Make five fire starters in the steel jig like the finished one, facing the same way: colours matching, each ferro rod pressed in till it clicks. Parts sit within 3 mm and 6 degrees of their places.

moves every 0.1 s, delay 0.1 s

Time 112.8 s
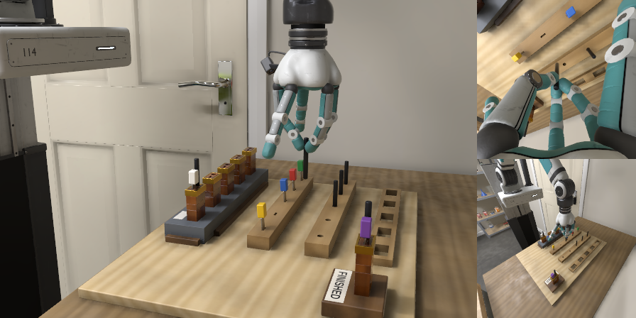C514 R525543449501600500595499467002t500492646i601467639m506508646r494508647l399467639e456407466

R452497518t500522484i499500501m489484487r513481485l506502504
R452499518t500517489m491487491r510484489l505502503
R453500518l503501501
R458500516
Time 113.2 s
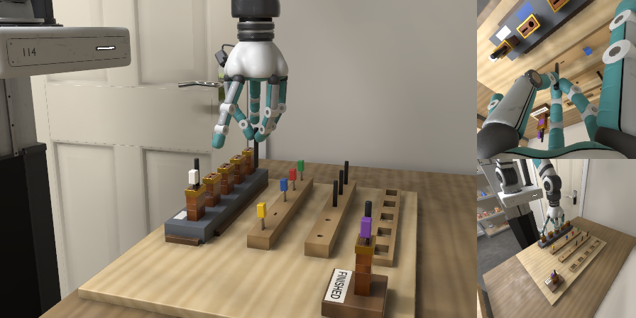C514 R505541457500600500595500468002t500492646i600467640m505508646r494508647l406469643e445397471

R465501513t500518488m491487490l502501501
R476505508l503501501
R486508504
R494506502
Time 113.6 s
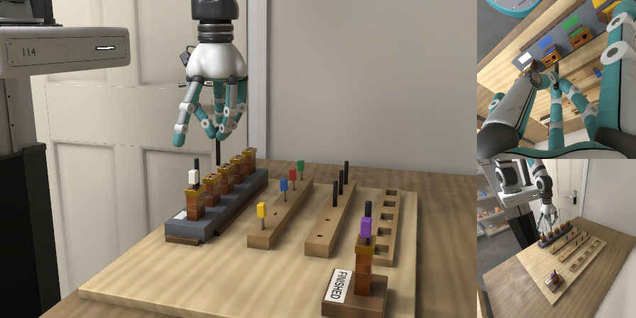C514 R490542463500600500595500468002t500492647i598468641m505508646r494508647l409470644e438393473

hold
hold
hold
R498501499498500500500
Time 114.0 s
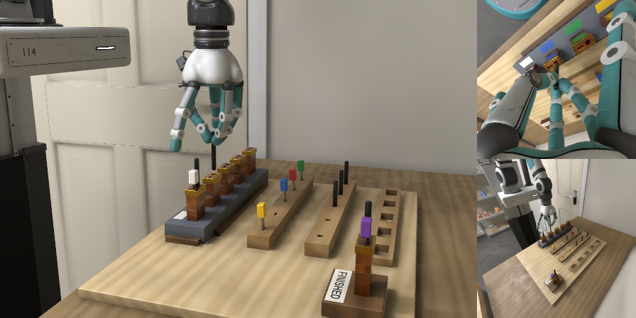C514 R489544463500600500595500468002t500492647i598468641m505508646r494508647l411471645e439394473

R498502499497500499500
R498502500
R499502500499500500500
R499503499
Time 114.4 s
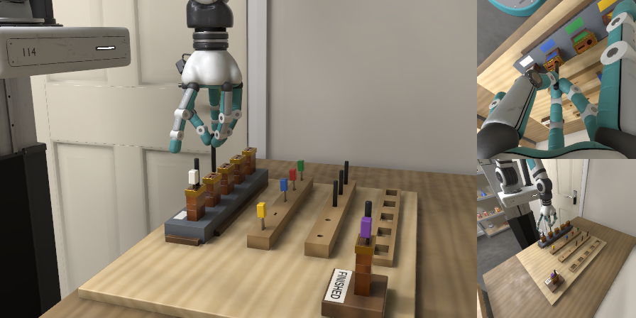C514 R489545463500600497595499468002t500492647i598468641m505508646r494508647l411471645e439394474

R499504499
R499507499
R498510500
R498511500
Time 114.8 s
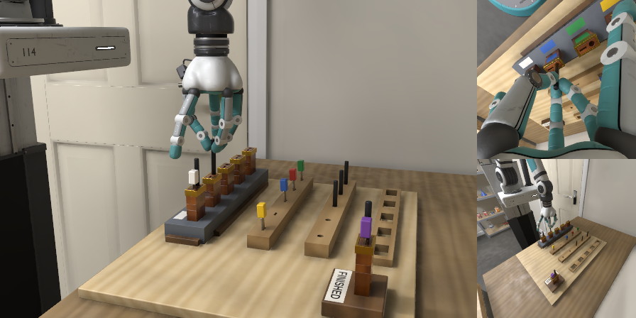C514 R489547463500600497595499468002t500492647i598468641m505508646r494508647l411471645e442395473

R499510500500500499500
R499508500r509483488
R499507499
R498506499t500519487r510483487
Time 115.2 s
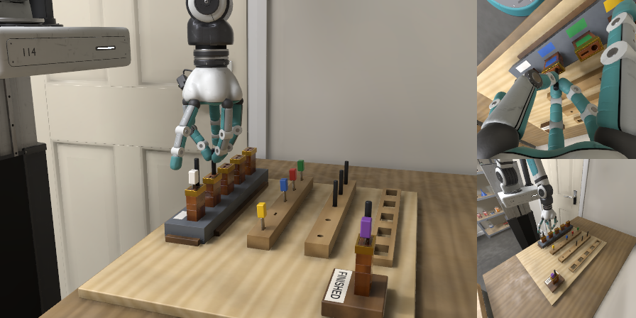C514 R489552463501600496595498468002t500492647i598468641m505507646r494507647l411471645e445397473

R498506500t500521485m490485488r512482485
Rt500523483m489484487r513480484
R498504499t499524482m488483486r514479483
R498498499
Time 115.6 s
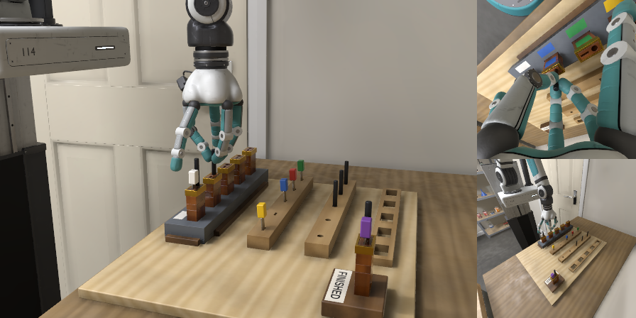C514 R489552463501600496595498468002t500492646i598468641m505507646r494507647l411471645e446398473

R498493499
R499493499
Rt499519487m491487490r511483487l501501501
Rt499517488m492488491r510484488
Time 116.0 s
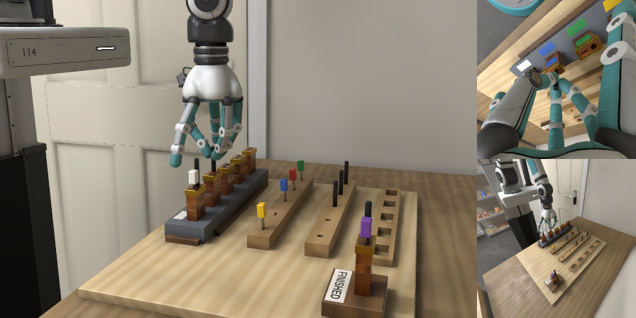C514 R489551463500600496595499468002t500492646i598468641m505507646r493507647l411471645e444397473

hold
Rt499514492m494491494r508488492
R498502500t500505497i501500500m498497498r503496497
R498504500t500500499m500501500r500501500l499500499
R499503499t500500499
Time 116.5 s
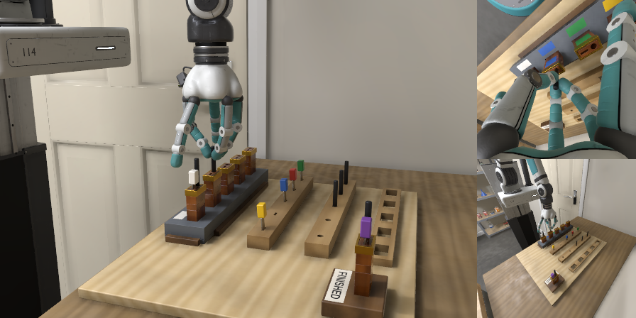C514 R489551463500600496595498468003t500491647i598468641m505507646r493507647l411472646e445397473

Rt500500499m500500499r499500500
Rt500499500i499500501m500501500r499500500
R498498500t500498500m502502500r498502500
R498489500t500493500i504499497m504506500r496506499l492497496
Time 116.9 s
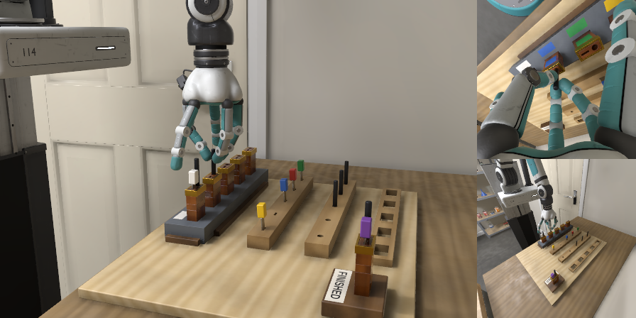C514 R489552463500600496595498468007t500489647i599468641m506509646r492509648l411472645e445397473

R501480500500501500500t500490500i507498494m506508500r495508499l485495492
R515478502500504500500t500489500i509497493m507510500r494509499l487495492
R531482504501507500500t500492500r496507500l488495491
R543490505501511500500i512496490l490496492
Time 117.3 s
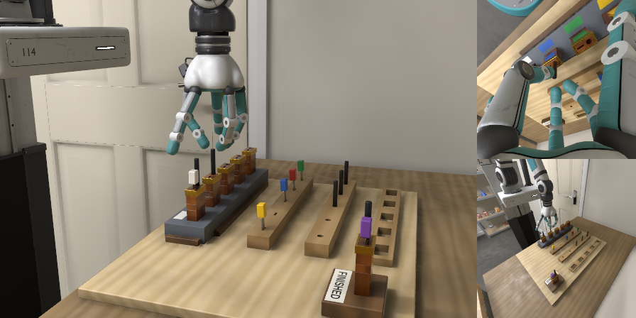C514 R492545463501600496594498466024t500479647i601467639m512516646r488516646l398467638e441395474

R548498506502515500500i507498493l492497493
R547509506502516500500i504499496l495499496
R542519505502516499500i504499497
R529528504501514499500i502499498l497499497
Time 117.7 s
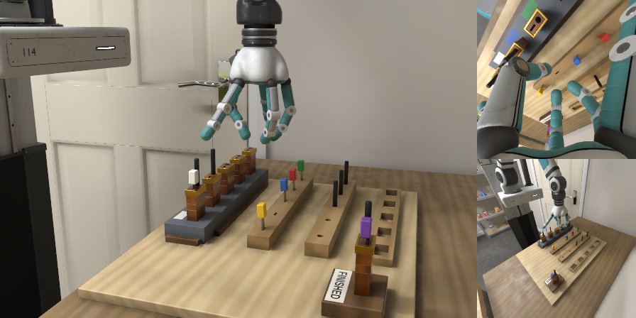C514 R511545466499600499585500448034t500475646i609465633m515520646r485520646l390464631e451401475

R516532502501510499500i504499496l498499498
R506528500501506499500
R501520499500503499500
R499510500500502499500
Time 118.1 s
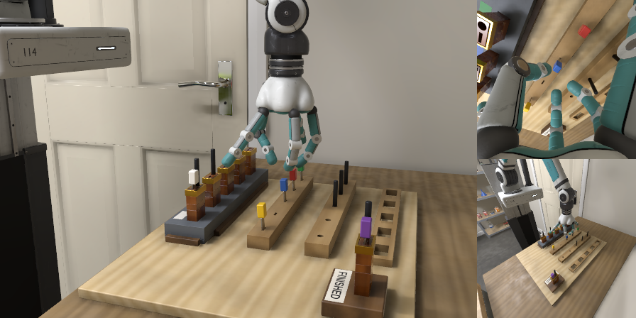C514 R521557468499600500576501435034t500475646i612464630m515521646r485520647l388463630e462412474

hold
hold
R498499499
hold
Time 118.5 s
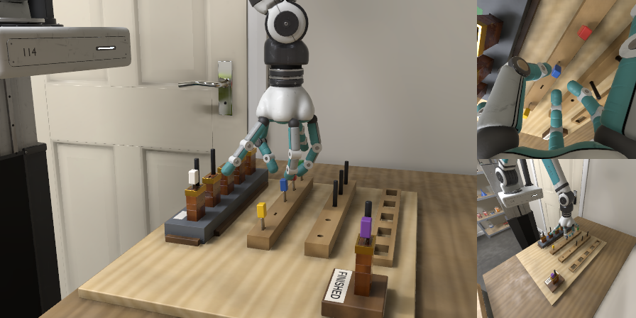C514 R521560468500600500575500434034t500475646i613464629m515521646r485520647l387463629e464413474

hold
R498508500t500503500m498498500r502497500
R498516500t500505500m498496500r503496500
R499515500m498496500
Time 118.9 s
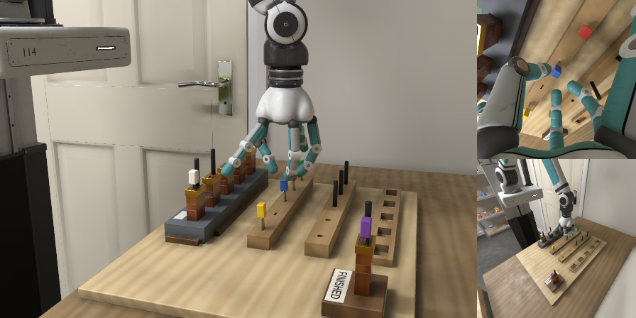C514 R521560468500600500575500434034t500475646i613464629m515521646r485520647l387463629e464414474

R499509499t500505500m497496500r503496500
R498504499t500505500m497496500r503496500
Rt500505500m497496500r503496500
R499499500t500505500m497496500r503496500
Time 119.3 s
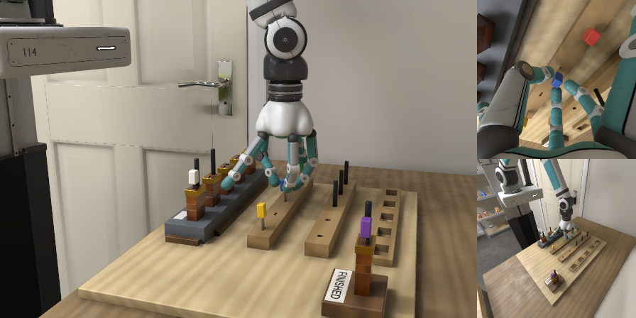C514 R521566468500600500575500434023t500481647i613464629m512516647r489515647l387463629e467417473

Rt500505500m497496500r503496500
Rt500505500m497496500r503496500
R499497499t500505500m497496500r504495500
R499489499t500500499m500500499r503497499
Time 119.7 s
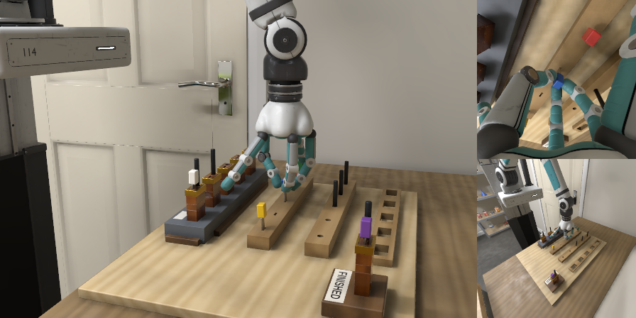C514 R521567468500600500575500434011t500488647i613464629m509512647r492511647l387463629e467417473

R498479500t500504497i499500501m497496497r502497497
R498466500t500508495i496501504m495494495r504495495l503501503
R497457499t500508496i494502505m496495497r503496497l507502506
R495451498501500500500i494502505m496495497r503496497l508503507
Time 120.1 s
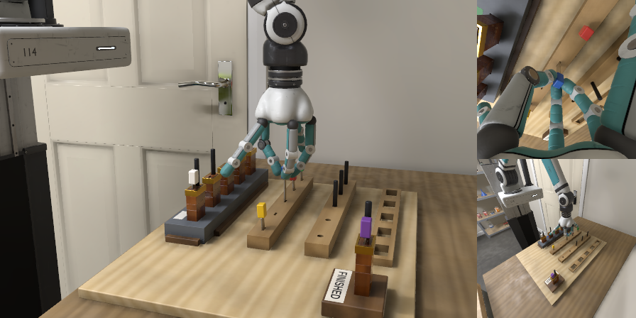C514 R520561468500600500575500434009t500488647i612464629m508511647r493509647l387463629e462412474

R493450498i494502505m496494496l507502506
R489449497501500501500t500507496i494502505m495493496r504495497l506502505
R484451496501500501500t500508495i494502505m495492495r504494496l506502504
R478455494i494502504l504501503
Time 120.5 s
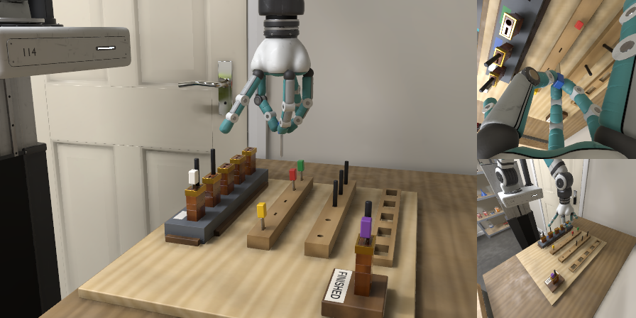C514 R519540467501600501575500434008t500489646i606466635m508511647r493509646l395466636e449400475

R470460492502500501500i494502504
R462470489r504495497l503501502
R456482488t500508496i495501503l501501501
R456500488501500500500
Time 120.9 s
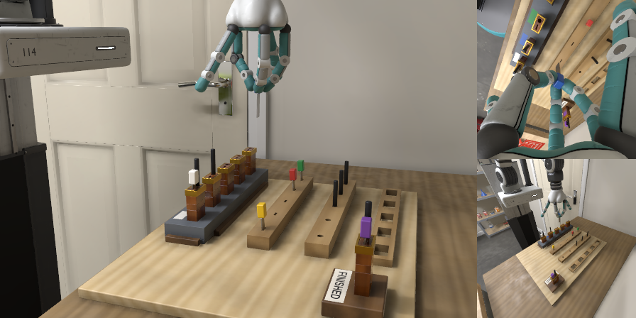C514 R506521464500600503575502434008t500489646i598468641m508511647r493508646l400467640e432390475

R460517489
R471534492501500501500
R482543495501500501500
R492542497
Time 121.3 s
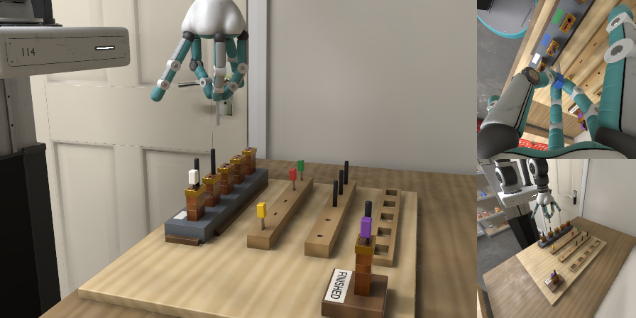C514 R490527460500600505575503434008t500489646i594469643m508511647r493508646l400468640e426388474

R496536498
R497527499
R498518499i499501500r505496496
R498509499
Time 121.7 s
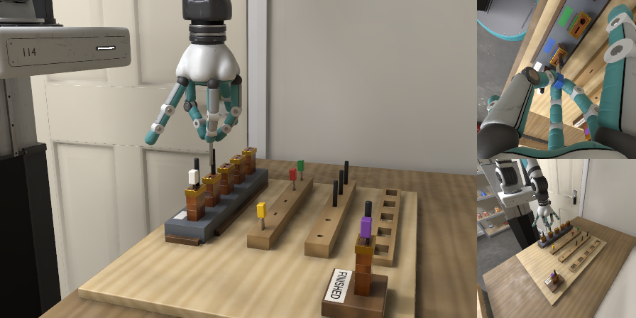C514 R488543459499600505575504434008t500489646i594469643m508511647r493508646l400468640e437393470

R499502500501500500500i498501501r505496497
R499499500i497501501
hold
R498499500500501499500
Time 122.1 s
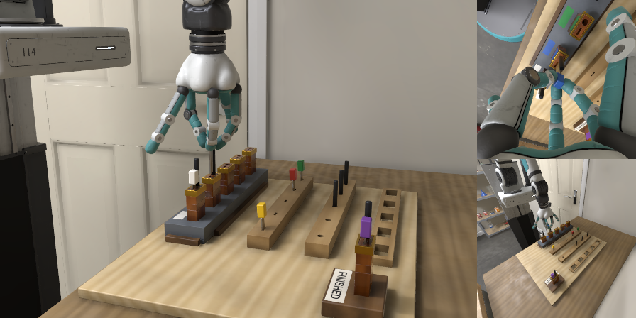C514 R488545459499600506575505434008t500489646i592470644m508511647r494509646l400468640e440395469

R497500500499503499500
R496500499498505499500
R497501499
R498502499
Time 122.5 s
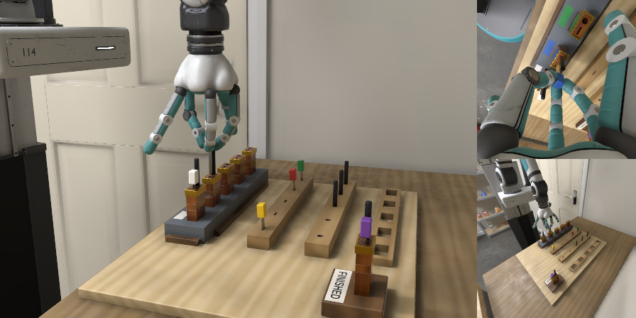C514 R487546459500600505572503431008t500489646i590471645m508511647r494509646l400468640e439394469

R498504499
R498504499
R498503500
hold
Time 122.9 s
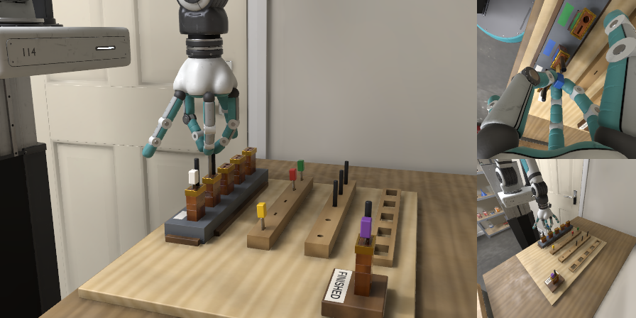C514 R487547459500600504572503430008t500489646i590471645m508511647r494509646l400468640e440395469

hold
hold
R499507499
R499515499
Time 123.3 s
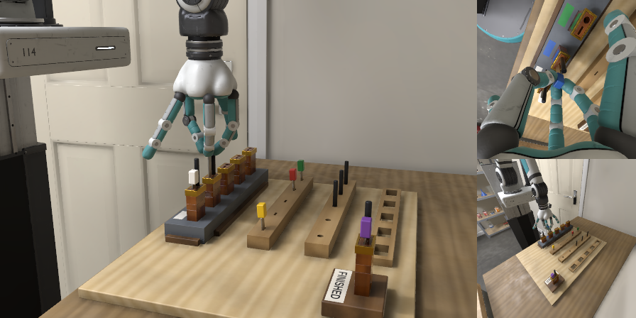C514 R487548459500600504572503430008t500489646i590471645m508511647r494509646l400468640e441395469

R499517500
R499513500
R498507500
hold
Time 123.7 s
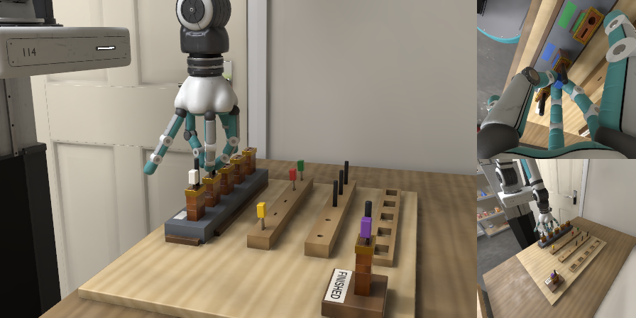C514 R487555459500600504572503430008t500489646i590471645m508511647r494509646l400468640e446399467

hold
R499499499i499500501m495491495r504496497
Rt500506497m497493497r503497498
R499500499t500502499i499500500m499498499r501499499
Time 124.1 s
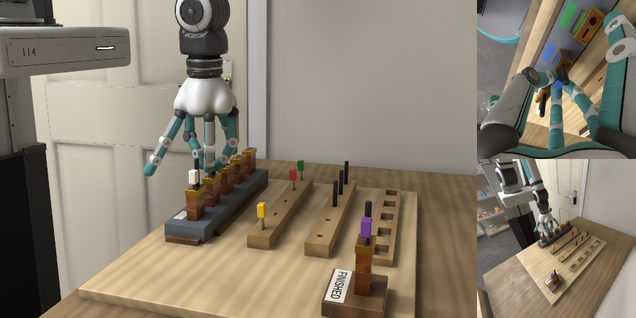C514 R487555459500600504572503430008t500489646i590471645m508511647r494509646l400468640e447399467

R499500500t500499500i500500499m500501500r500501500
R499500500i501500499
Rt500499500r499501500
Rm500501500r499501500
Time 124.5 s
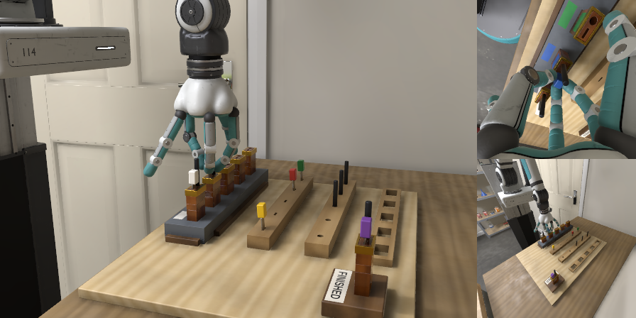C514 R487555459500600504572503430010t500487647i589471644m509512647r493510647l400468640e447399467

R499498500t500497500m502503500r498503500
R498489500t500492499i508497496m504506499r496506500l496499497
R499478499t500490499i515495492m505507499r494508500l494498496
R504469499t500493500i514496492m503505500l490496492
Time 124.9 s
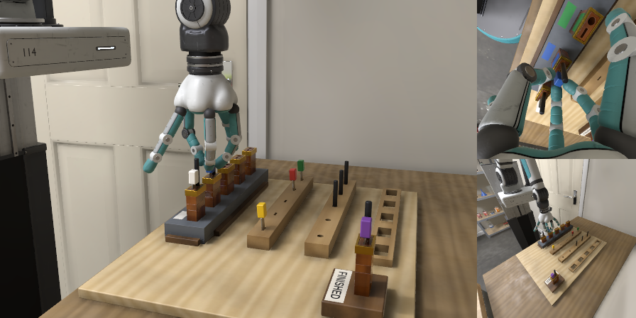C514 R487552459500600504572503430019t500482646i594469643m511516646r490513646l399468640e446399468

R512468500500498500500i512496491m501502500
R529481501500495500500i505498496l492497493
R545498501499492500500i505498496
R552507501499489500500
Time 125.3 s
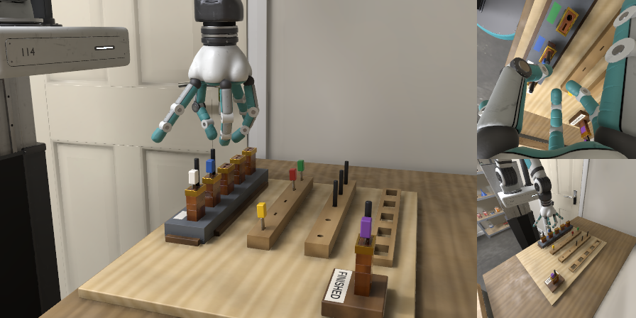C514 R493542459501600504574502433030t500477646i605466636m513519646r487518646l390464632e440394470

R553507501499487500500i504499497
R551506502499487499500i504499496l499500499
R550507502499487499500i504499496
R550510501499487499500
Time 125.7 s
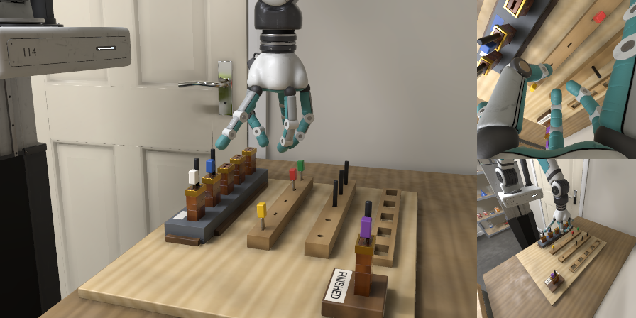C514 R516546460499600502585502447030t500477647i610464632m513519646r486518646l388463630e453404470

R549513501499488499500
R541516501499490499500l498499498
R532519501499492499500
R519519501499495499500
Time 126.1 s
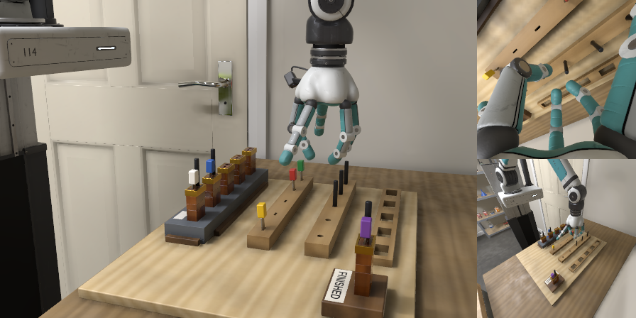C514 R539553460499600501593501464030t500477647i613463629m513519646r486518646l389464630e466417471

R509517500500497499500l499500499
R502510499
R499503499500500499500
hold
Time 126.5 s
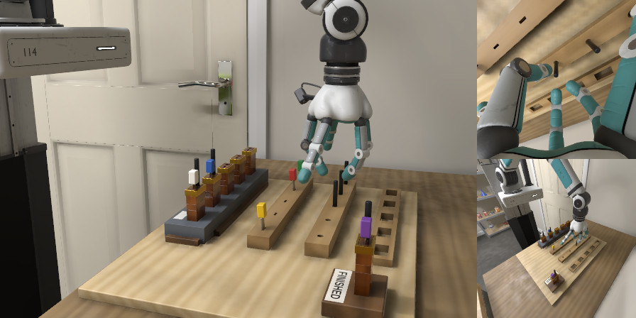C514 R543559461499600500595501468030t500477647i613463629m513519646r486519646l388464630e471424471

hold
Rl498499498
hold
R499504499t500503500m499498500r502498500
R499513499t500505500m498496500r503496500l499500499
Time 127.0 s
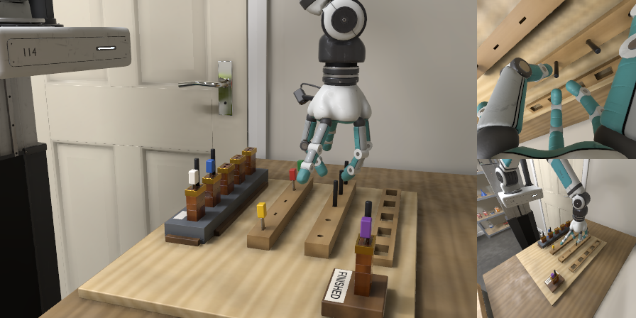C514 R543559461500600500595500467030t500477647i613463629m513519646r486518646l388463630e471424471

R499517500t500505500
R499513500t500505500m497496500r503496500
R499507500t500505500m497497500r503496500
Rt500505500m497497500r503496500
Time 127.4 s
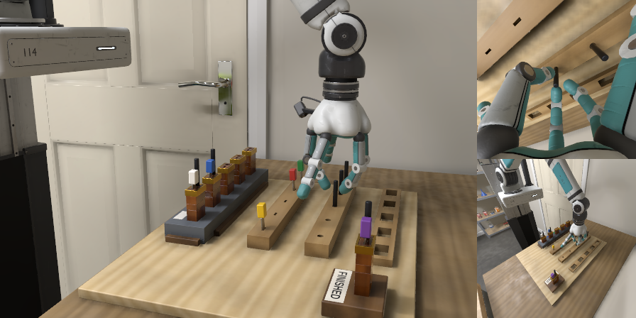C514 R543565461500600500595500467019t500483647i613463629m511515646r490514647l389464631e474428470

Rt500505500m497496500r503496500
Rt500505500m497496500r503496500
Rt500505500m497496500r503495500
Rt500505500m497496500r503495500
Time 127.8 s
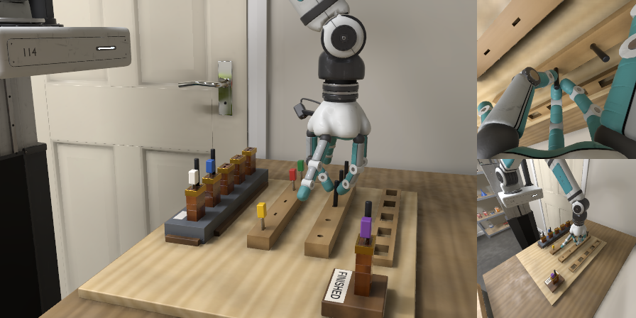C514 R543566461500600500595500467008t500489647i613463629m508511647r493510647l389464631e474428470

Rt500501500m497495500r501499500
Rt500502499m499498499r502497498
R499494499t500512493i497501503m494492494r507491493l501500500
R499485499t500521486i494502505m490487488r512485488l503501503
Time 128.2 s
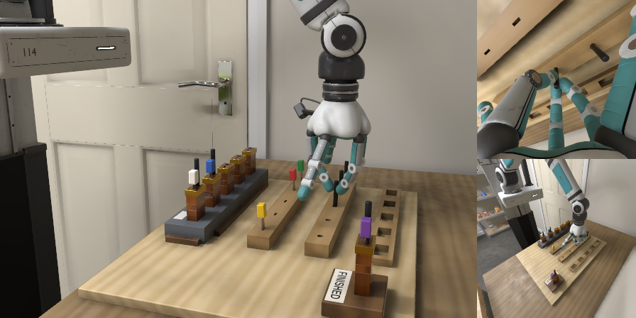C514 R543566461500600500595500467005t500490648i613463629m507509648r493509648l389464631e474428470

R498472500i494502505l506502505
R495460501t500518487i494502505m491487490r510485489l506502505
R486457505t500517488i494502505l506502504
R475461509i494502505l505502504
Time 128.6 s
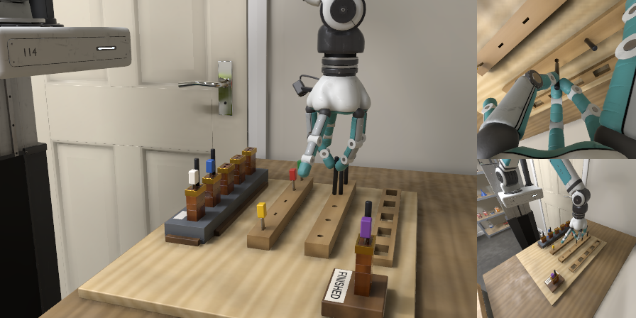C514 R542553461500600500595500467003t500492646i606466635m506508646r494508647l396466637e470421471

R464470514i494502504l504501503
R456480517i494502504l505502503
R453489518t500519487i493502504m490486489r511485488l501500501
R452494518i493502504l501500500
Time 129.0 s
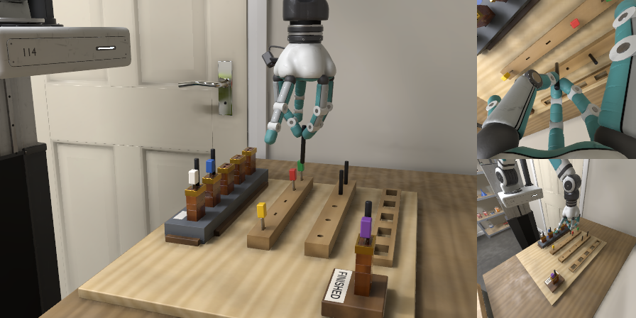C514 R526542467500600500595500467003t500492646i599468640m506508646r494508647l402468641e457407474

R451498518i494502503m489486488r511484487l502501501
R451499518500499501500t500520487i495502503l502501501
R455500517t500520486i495501502l504501502
R461500515t500521485m489484488r512483487l504501502
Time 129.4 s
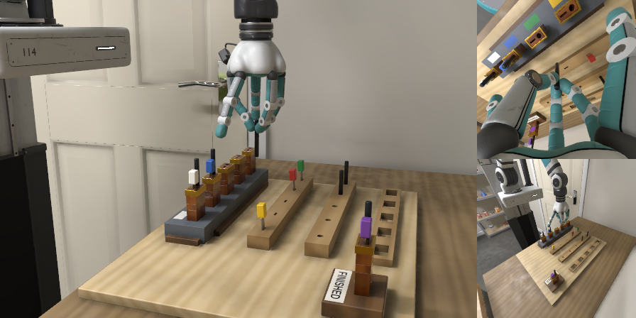C514 R508541474500600500595500468002t500492646i592470644m506508646r494508647l403469641e446398478

R470503511t500522484r512483486l504501502
R481507506m488484487l504501502
R490507503t500523484r512482486
Rt500523483m487483486r513482485l503501501
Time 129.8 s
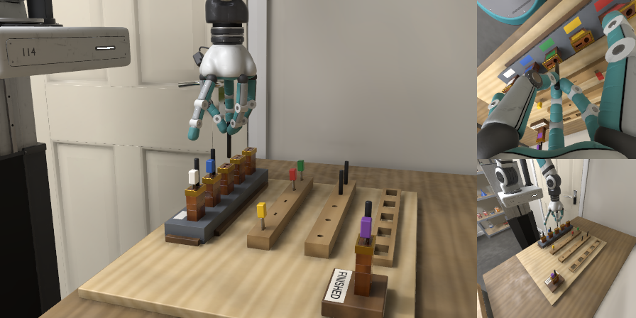C514 R495543479500600500595500468002t500492646i589471645m506508646r494508647l407470644e441394480

Rr513481485
R499500499m487482485l502501501
Rt500524482r513481484
R498500499499500499500
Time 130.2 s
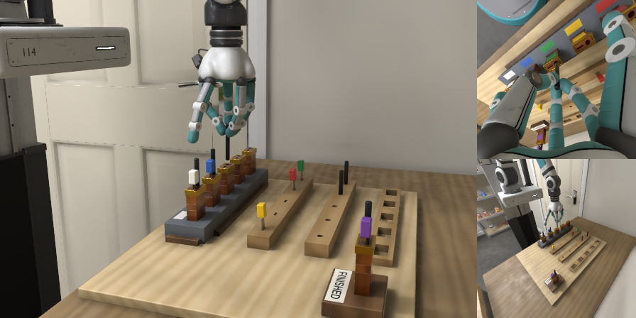C514 R495544480499600500595500468002t500492646i588471645m506508646r494507647l411471645e442395481

R498501499498500498500
R498503499498500498500
hold
R498502499
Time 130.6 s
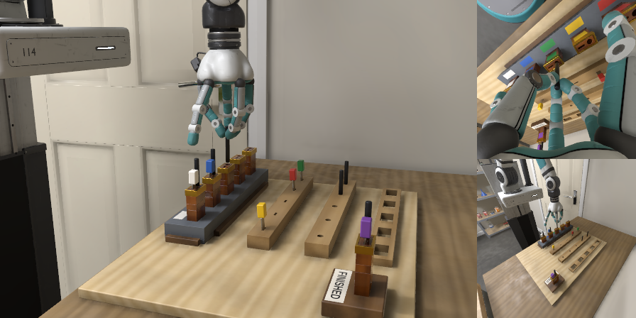C514 R495545479501600498595498468002t500492646i589471645m506508646r494507647l411471645e442395481

R499503500
R499506500
R499509500
R498511499
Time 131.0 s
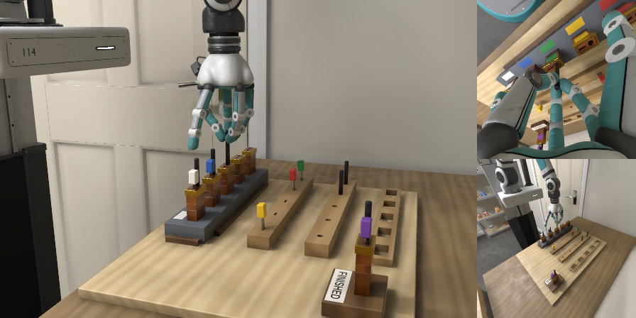C514 R495548479501600498595498468002t500492646i589471645m506508646r494507647l411471645e443396481

R498510499
R499509500
R499508500
R499506500
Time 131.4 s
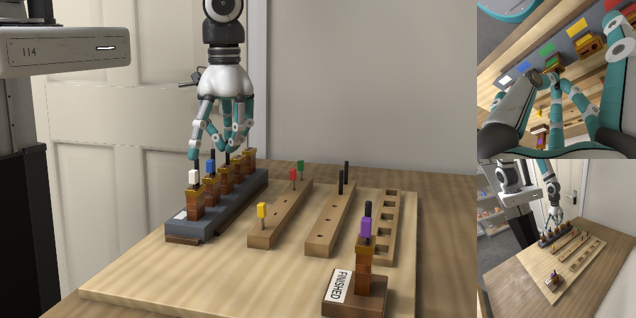C514 R495552479502600498595498468002t500492646i589471645m506508646r494507646l411471645e447398481

R498506499
R498506499
hold
R498502499
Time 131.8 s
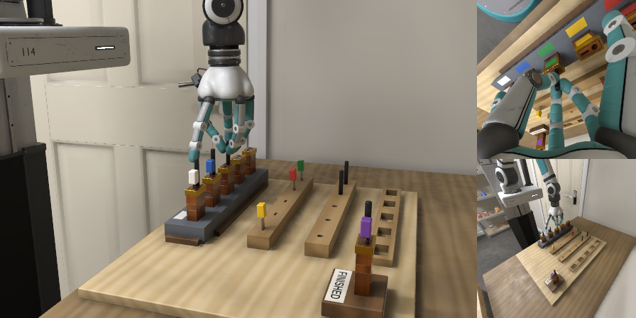C514 R495552479502600498595497468002t500493646i589471645m506508646r495507646l411471645e448399481

R498496499
R498493499
hold
R498497500
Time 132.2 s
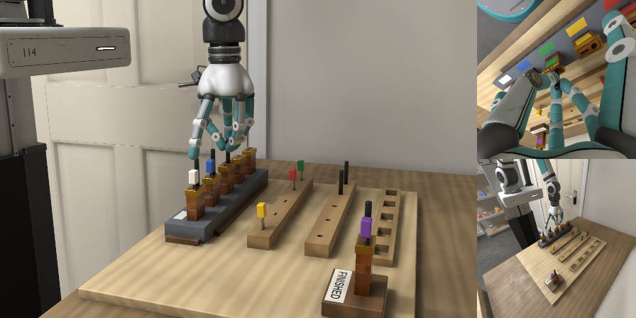C514 R495551479502600498595498468002t500492646i589471645m506508646r494507646l411471645e447398481

hold
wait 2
R499501499t500513492m493490493r507490493
R499503499t500499500m500499500r500499500
R499503500m500501500r500501500
